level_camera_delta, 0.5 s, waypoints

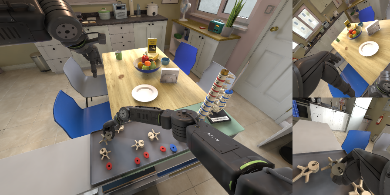R -216 621 326, -16 90 -40, -92 0 38, 23, tips 13 14 105, 12 62 105, 6 37 57, -8 34 51, -18 33 46. L -188 229 397, 0 100 0, 14 0 -99, 81, tips 13 10 103, 18 -89 104, 3 -90 105, -11 -90 102, -24 -88 86. Base. Head -8 44. Camera 664, 0 70 72, 100 0 0

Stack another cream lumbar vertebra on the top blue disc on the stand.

R540420540499542501486t501520496i503481495m500500496r500501496l500501497 L501500500500500500500 B500501499 E500500
